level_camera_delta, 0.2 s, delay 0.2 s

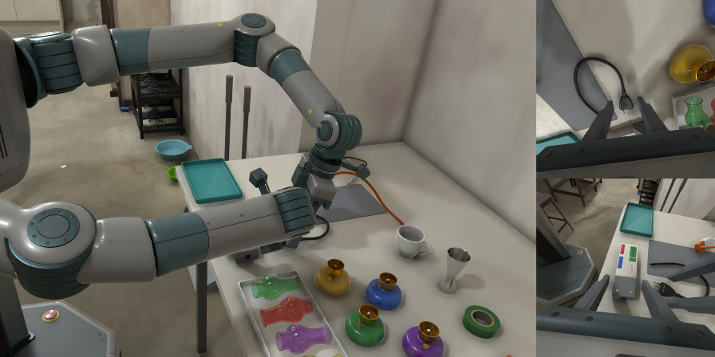R -3 613 751, -28 74 61, 91 0 41, 74. L 97 622 802, -27 96 -3, 14 1 -99, 55. Camera 648, 4 52 85, 100 -8 0

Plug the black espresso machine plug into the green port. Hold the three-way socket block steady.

R495517509500500499500 L498511500499500500500
